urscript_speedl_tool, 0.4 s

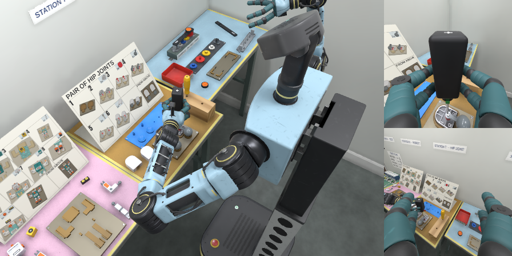R 213 635 1045, -95 29 8, 6 -7 100, 112, tips 19 -66 131, 19 66 131, -19 66 131, -19 -66 131. L -57 956 876, 14 20 97, 99 0 -14, 35, tips 19 25 130, 19 -26 130, -19 -26 131, -19 25 130. Base. Camera 1155, 0 79 62, 100 0 0

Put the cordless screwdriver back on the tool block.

speedl(in_tool([0.000, 0.000, 0.000, 0.00, 0.00, 0.00]), a=5) # right
rq_move(0) # right
set_thumb([0.000, 0.000, 0.000]) # right
set_index([0.000, 0.000, 0.000]) # right
set_middle([0.000, 0.000, 0.000]) # right
set_ring([0.000, 0.000, 0.000]) # right
speedl(in_tool([0.051, 0.024, 0.029, -0.14, 0.00, 0.03]), a=5) # left
rq_move(209) # left
set_thumb([0.000, 0.000, 0.000]) # left
set_index([0.000, 0.000, 0.000]) # left
set_middle([0.000, 0.000, 0.000]) # left
set_ring([0.000, 0.000, 0.000]) # left
set_base([0.000, 0.000, 0.000])
